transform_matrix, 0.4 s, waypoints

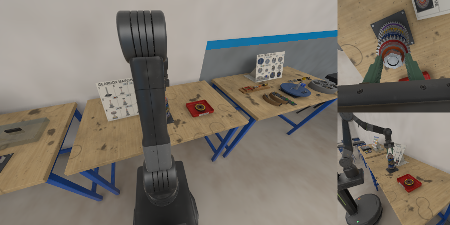R 542 -61 229, 0 0 -100, 99 -14 0, 41. Camera -87 -12 688, 70 -10 -70, -14 -99 0
matrix: 0.137 0.991 -0.001 0.542 0.991 -0.137 0.000 -0.061 0.000 -0.001 -1.000 0.229; gripper: 0.041

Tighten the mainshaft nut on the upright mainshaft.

matrix: -0.675 0.738 -0.003 0.542 0.738 0.675 0.000 -0.062 0.002 -0.003 -1.000 0.229
